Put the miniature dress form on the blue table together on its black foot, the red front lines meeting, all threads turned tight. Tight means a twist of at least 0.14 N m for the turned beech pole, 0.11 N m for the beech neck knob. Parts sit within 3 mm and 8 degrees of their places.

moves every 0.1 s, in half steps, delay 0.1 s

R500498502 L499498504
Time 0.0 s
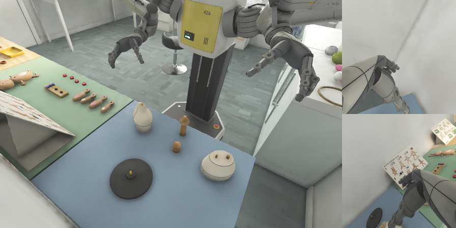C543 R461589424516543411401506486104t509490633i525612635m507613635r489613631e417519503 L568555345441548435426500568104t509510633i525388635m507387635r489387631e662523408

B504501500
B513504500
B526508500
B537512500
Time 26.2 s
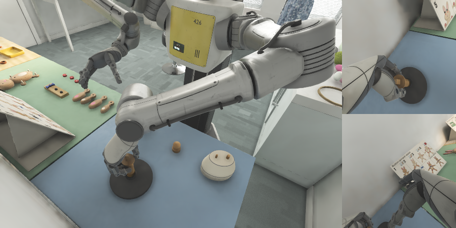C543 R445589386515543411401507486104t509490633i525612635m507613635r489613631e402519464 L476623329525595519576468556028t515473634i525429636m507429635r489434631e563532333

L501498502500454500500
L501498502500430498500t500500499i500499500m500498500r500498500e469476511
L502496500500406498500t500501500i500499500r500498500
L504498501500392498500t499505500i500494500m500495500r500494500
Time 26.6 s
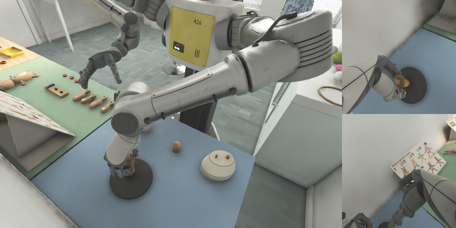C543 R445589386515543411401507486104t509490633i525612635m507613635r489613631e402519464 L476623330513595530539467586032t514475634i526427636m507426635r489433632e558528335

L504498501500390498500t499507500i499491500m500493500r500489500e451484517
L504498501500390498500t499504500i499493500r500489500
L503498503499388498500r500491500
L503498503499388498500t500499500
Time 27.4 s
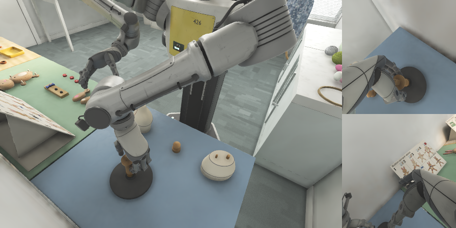C543 R445589386515543411401507486104t509490633i525612635m507613635r489613631e402519464 L475623329469594514415466540044t514479634i525419636m507419635r489419632e543527339

L501500504502390499500e482526500
L501498504502390500500
L501498502500390500500
L501500502502390500500
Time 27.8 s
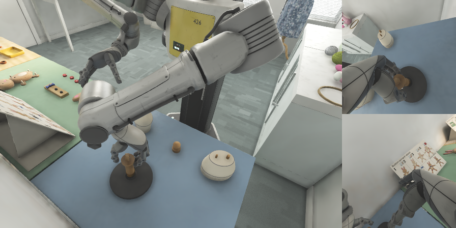C543 R445589386515543411401507486104t509490633i525612635m507613635r489613631e402519464 L475623329471594484417467455044t514479634i525419636m507419635r489419632e541531339

L501498502502390500500e510516492
L500498502502392500500
L500498502502390500500
L500500502502390500500e525500492
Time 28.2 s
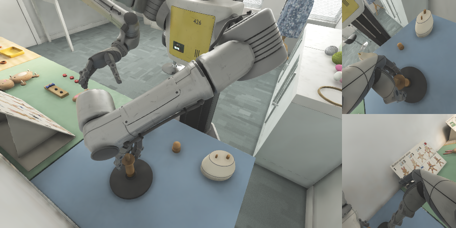C543 R445589386515543411401507486104t509490633i525612635m507613635r489613631e402519464 L475623328489595470467468411044t514479634i525419636m507419635r489419632e545533337

L500498500500390502500
L500498500500392502500
L502498500501392502500
L500498500501416502500
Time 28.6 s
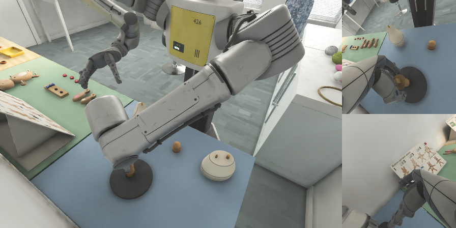C543 R445589386515543411401507486104t509490633i525612635m507613635r489613631e402519464 L476624328515595471543467416044t514479634i525419636m507419635r489419632e551529336

L500496500500458502500
hold
L502498500500500502500
hold
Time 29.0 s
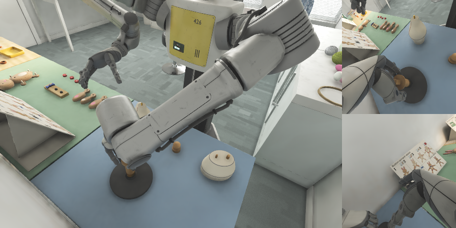C543 R445589386515543411401507486104t509490633i525612635m507613635r489613631e402519464 L476623328522595477565468431044t514479634i525419636m507419635r489419632e553527336

Lt501497500i500505499m500504500r500504500
L501496502500502500500t501493500i500509499m500507500r500508500
L501496502500504500500t502490500i500511500m500510500r500510500
L501498502500504500500t502489500i500511500m500511500r500511500
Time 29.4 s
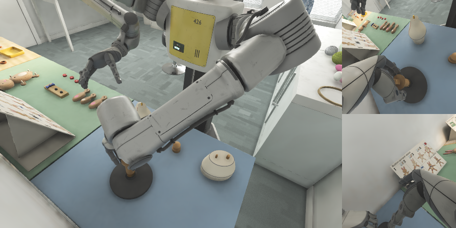C543 R445589386515543411401507486104t509490633i525612635m507613635r489613631e402519464 L476623328522595477565468431034t514475634i525425635m507424635r489424632e553528336

L502498500500508500500t500501500i500499500m500505500r500506500
L502498500500512500500t500497499i500503499m500501499r500505500
L504500501498536500500t501490497i499506498m500502498
L504498501498578501500t501487497i499509498
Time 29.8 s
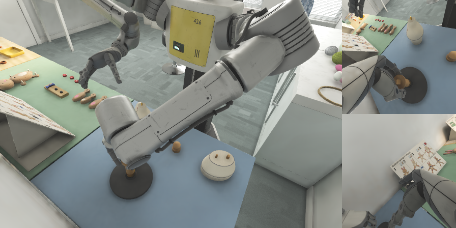C543 R445589386515543411401507486104t509490633i525612635m507613635r489613631e402519464 L476623328519595475558468425030t515473634i525427636m507428636r489433632e552529336

L503498503500606500500t501489498m500503499e466526504
L503498503498614500500t501488498i499510498m500505499
L503498503498614500500t501487497i499511497m500506498
L504498501498616500500t501485496i498512497
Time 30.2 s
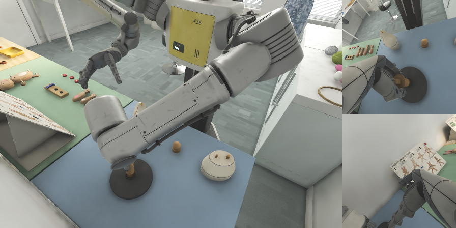C543 R445589386515543411401507486104t509490633i525612635m507613635r489613631e402519464 L475623328495595468490468406028t515472634i525427636m506428636r489434632e546533337

L504498499499616498500t501484496
L502498499497614497500t501484496e468492515
L502498499496614499500t501484496i499511497
L502498499498614500500t501484496
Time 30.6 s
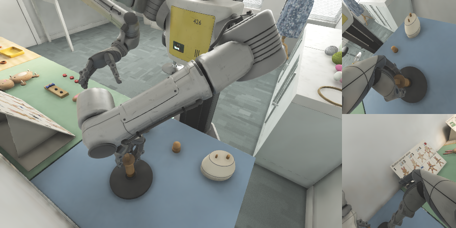C543 R445589386515543411401507486104t509490633i525612635m507613635r489613631e402519464 L475623328472594482422467447027t515471634i525428636m506428635r489434632e541531339

L502498499498614500500t501484496
L502498499498614501500t501484495e501482504
L500498498498614501500t501484495
L500498498498616500500t501484495
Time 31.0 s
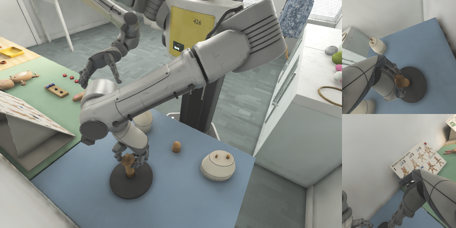C543 R445589386515543411401507486104t509490633i525612635m507613635r489613631e402519464 L475623329468594509409467525027t515472634i525428635m506429635r489434632e543528339

L500498498498616500500t501484496
L499498498500614502500t501484496e529490492
L498498500500614502500t501483496
L498498501500614502500t501483496
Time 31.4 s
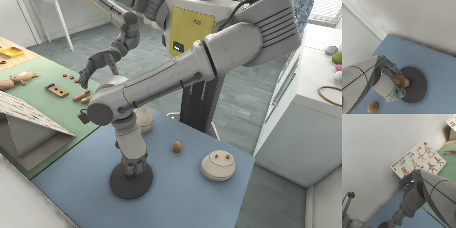C543 R445588386515543411401507486104t509490633i525612635m507613635r489613631e402519464 L475624330486594530461467586027t515472634i525429635m506429635r489434632e549525338

L500498502500614502500t501483496
L500498502500616502500t501483496
L500498502500616502500t501483496e541530483
L499498504500614502500t501483496
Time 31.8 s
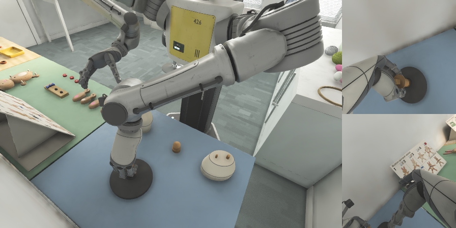C543 R445589386515543411401507486104t509490633i525612635m507613635r489613631e402519464 L476624330514595529541468586027t515472634i525429635m506429635r489434632e559529334

L500498502500588502500t501483496
L500498500501542502500t501484496
L501498502502510500500t501483496m500504499
Lt501483496
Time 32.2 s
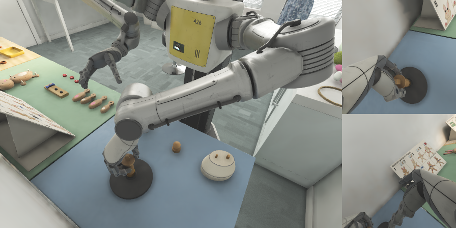C543 R445588386515543411401507486104t509490633i525612635m507613635r489613631e402519464 L476624329526595518578468554027t515472634i526429635m506429635r489434632e563533333

Lt501483495
L502498500500496500500t500492498i499505499m500502499
L502498500500494500500t500501500i500501500m500501500
L500498502500478500500i500499500m500499500r500499500
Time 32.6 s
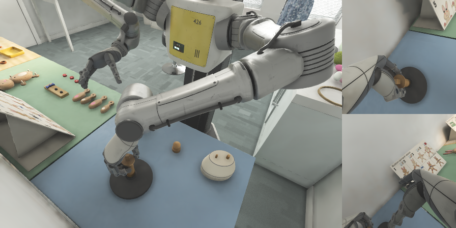C543 R445589386515543411401507486104t509490633i525612635m507613635r489613631e402519464 L476624329526595519577468556028t515472634i526428636m506429635r489434632e563533333

L502498500502454500500
L504498501502428500500t500500499i500499500m500499500r500498500e470474511
L503498503500406498500i500499500m500498500r500498500
L501498502500394498500t499504500i500495500m500495500r500494500
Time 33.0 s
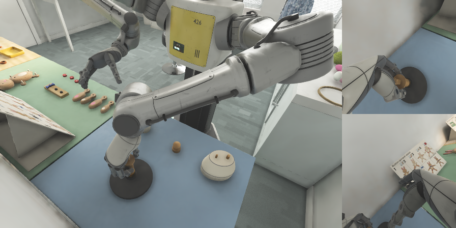C543 R445589386515543411401507486104t509490633i525612635m507613635r489613631e402519464 L476624329515595529548467581031t515474634i526427636m506427635r489432632e558528335

L501498502500390498500t499507500i499491499m500492499r500489500
L504498501500390498500t499505501m500494500r500489500
L504498501499390498500i499497500r500492500e449498514
L503498503499390498500
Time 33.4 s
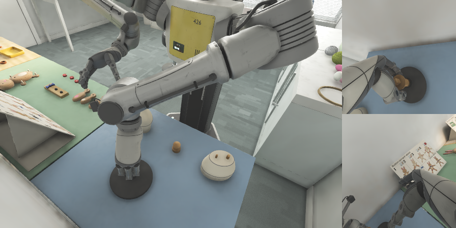C543 R445589386515543411401507486104t509490633i525612635m507613635r489613631e402519464 L475624330489594532473466590045t514480634i525418635m506420635r489421632e550525338

L501498504500390498500t500499500
L503500505502390499500e463518508
L503500505502390499500
L501498504500392498500
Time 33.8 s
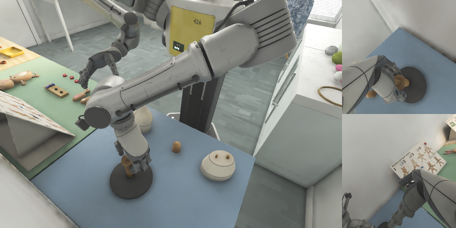C543 R445589386515543411401507486104t509490633i525612635m507613635r489613631e402519464 L475623329468594511411467532044t514479634i525419635m506420635r489419632e543528339

L501500504502392499500
L501500504502390500500e488526497
L501500502502390500500
L501498502502390500500
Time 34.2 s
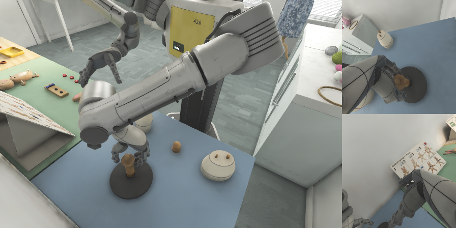C543 R445589386515543411401507486104t509490633i525612635m507613635r489613631e402519464 L475624329469594488412467465044t514479634i525419635m506420635r489419632e541532339

L500498502502390500500
L500498502500390500500e514508493
L500500502500392500500
L499498504501392502500
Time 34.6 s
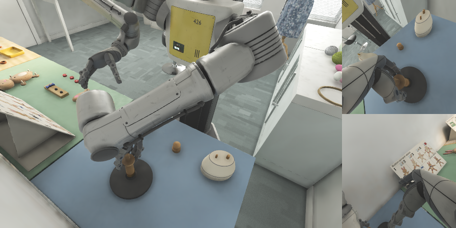C543 R445589386515543411401507486104t509490633i525612635m507613635r489613631e402519464 L475624328489594469466467412044t514479634i525419635m506420635r489419632e544533337

L501498502501390502500
L500498500501390502500
L500498500501390502500e527476498
L500498500500414502500
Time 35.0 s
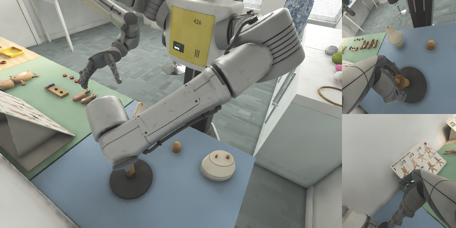C543 R445589386515543411401507486104t509490633i525612635m507613635r489613631e402519464 L476624328515595471542468415044t514479634i525419635m506420635r489419632e551530336

L500496500500458502500
hold
hold
hold
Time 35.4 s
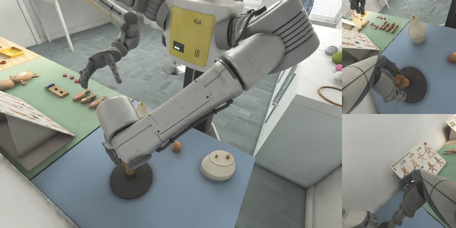C543 R445589386515543411401507486104t509490633i525612635m507613635r489613631e402519464 L476624328522595477565468431044t514479634i525419635m506420635r489419632e552527336

L501498502500502502500t501496500i500504500m500504500r500504500
L501496502500504502500t501493500i500507500m500507500r500508500
L501498502500506500500t502490500i500510500m500510500r500511500
L501498502500506500500t502489500i500511500m500511500r500506500
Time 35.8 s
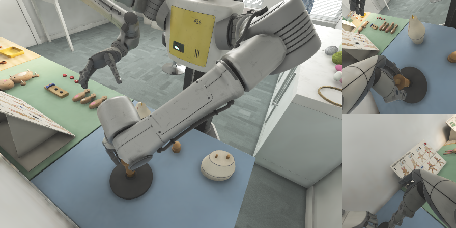C543 R445589386515543411401507486104t509490633i525612635m507613635r489613631e402519464 L476623328521595476563468429034t514475634i525424636m506425635r489424632e553528336

L501498502500508500500t500497499i500502499m500500499r500504500
L501498502498520500500t501490497i499504498m500500498
L501498502498558500500t501484495i499507497m500502498
L501498502500594500500t501484496i499508498
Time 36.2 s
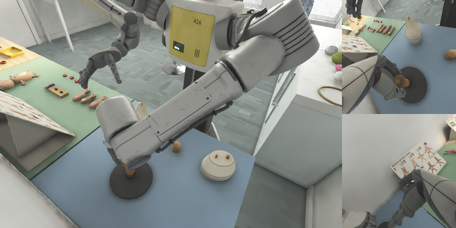C543 R445589386515543411401507486104t509490633i525612635m507613635r489613631e402519464 L476624328517595473553468422029t515472634i525427635m506427635r489430632e551530336

L501498502500612500500t501484496i499510498m500505499r500502500
L503498505498616500500t501485496m500506499
L503498505498616500500t501485496
L501498502499616498500t501484496e459502515
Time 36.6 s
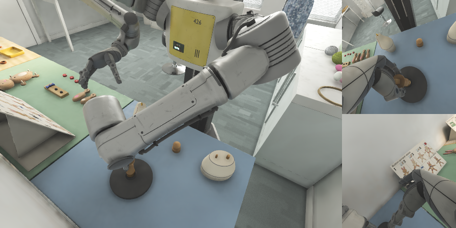C543 R445589386515543411401507486104t509490633i525612635m507613635r489613631e402519464 L475624328491595469479467408027t515471634i525427635m506428635r489432632e546534336

L502498500497616497500t501484496
L502498500496616499500t501484495
L502498500498616500500t501484495
L502498499498616500500t501484495
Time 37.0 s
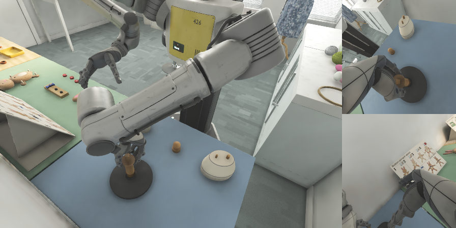C543 R445589386515543411401507486104t509490633i525612635m507613635r489613631e402519464 L475624329470594486416467457027t515471634i525427635m506428635r489432632e542532339

L502498499496614499500t501484496e496480507
L500498500496614501500t501483496
L500498500498616501500t501483496
L500498498500614502500t501483496
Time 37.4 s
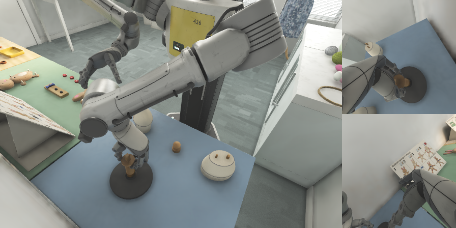C543 R445589386515543411401507486104t509490633i525612635m507613635r489613631e402519464 L475624329470594513413467537027t515471634i525428635m506428635r489432632e543528339

L500498498498614501500t501484495e526488494
L500498500498614501500t501483495
L498498500500614502500t501483495
L498498500500614502500t501483496
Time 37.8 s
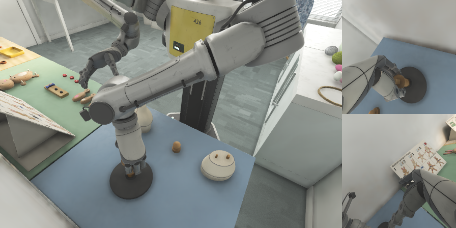C543 R445589386515543411401507486104t509490633i525612635m507613635r489613631e402519464 L475624330490595531471468590027t515471634i525428635m506428635r489432632e551526337

L500498502500616502500t500483496e540510487
L500498502500616502500t500483496
L500498502500614502500t500483495
L500498502500606502500t500483495
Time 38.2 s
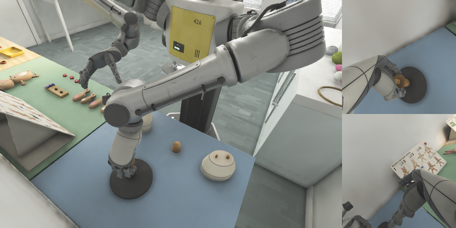C543 R445589386515543411401507486104t509490633i525612635m507613635r489613631e402519464 L476624330517595527550468580027t515471634i525428635m506428635r489432632e560529334

L500498500501566502500t500483495
Lt500483495m500504498
L500498500502502500500t500483495
Lt500483495
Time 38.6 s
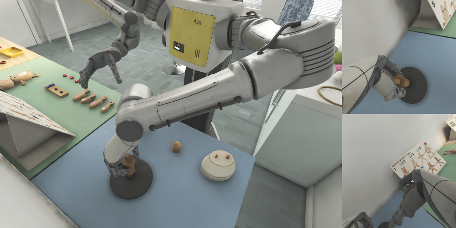C543 R445588386515543411401507486104t509490633i525612635m507613635r489613631e402519464 L476624329526595518578469554027t515472634i525428635m506428635r489432632e563533333

Lt500483496
L502498500500500500500t500483496
Lt500483496
Lt500483495
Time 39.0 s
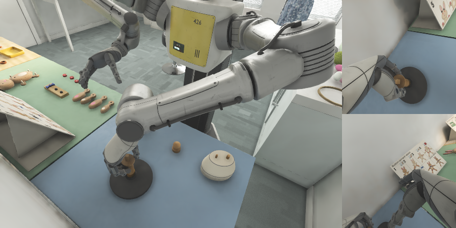C543 R445589386515543411401507486104t509490633i525612635m507613635r489613631e402519464 L476624329526595517579469553027t515471634i525428635m506428635r489432632e563533333

Lt500483495
Lt500486496i499507498m500503499
L500498500502494500500t500494499i499503499m500501500
L500498500502486500500t500501500i500499500m500499500
L500498500502468499500r500499500
L501498502502446499500i500499500m500499500r500498500
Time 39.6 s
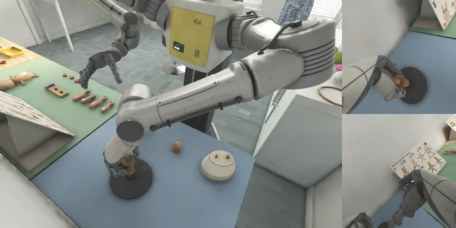C543 R445589386515543411401507486104t509490633i525612635m507613635r489613631e402519464 L476624329524595520575469558030t515473634i525427635m506428635r489432632e563532333

L501498502500420500500t500500499i500499500m500499500
L501498502500400500500t500501500i500497500m500497500r500497500
L504498501500390498500t499505500i500494500m500494500r500493500e449478516
L502498500500388498500t499506500i500494500m500494500r500489500
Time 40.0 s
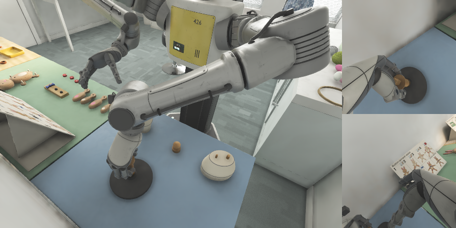C543 R445589386515543411401507486104t509490633i525612635m507613635r489613631e402519464 L476624330508595532527468591034t514475634i525425635m506425635r489429632e556527335

L501498502500388498500t499504500m500495500
L503498505500388498500
L503498503500388498500e454506513
L503498503500388498500
